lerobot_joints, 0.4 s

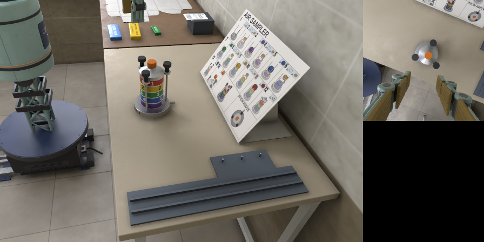R joints 51 28 98 0 53 115, 498 -589 347, 0 0 -100, 24 -97 0, 60. Torso joints 151. Base. Camera 430 -1359 632, 22 72 -66, 97 -23 7
{"j1.pos": 51.4, "j2.pos": 28.3, "j3.pos": 98.2, "j4.pos": -0.4, "j5.pos": 53.4, "j6.pos": 115.0, "grip.pos": 34, "t1.pos": 151.4, "forward.pos": 0.0, "left.pos": 0.0, "turn_left.pos": 0.0}

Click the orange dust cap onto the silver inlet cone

{"done": true}
